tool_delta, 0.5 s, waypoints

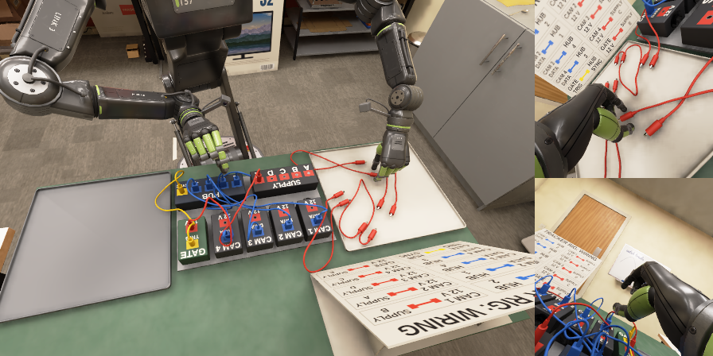R -75 452 336, 44 49 -75, 19 -87 -46, 19, tips 15 23 124, 15 70 125, 6 44 75, -10 40 66, -22 39 59. L 361 605 446, 0 100 0, 10 0 100, 15, tips 15 -26 125, 15 -68 126, 7 -44 67, -10 -40 59, -22 -41 53. Base. Camera 625, 4 82 56, 100 -5 0

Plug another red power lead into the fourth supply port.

R500500500500500500499t500500500i500500500m500499500r500500500l500500500 L500500489500500500498t500499500i500501500m500501507r500500505l501501506 B500500500
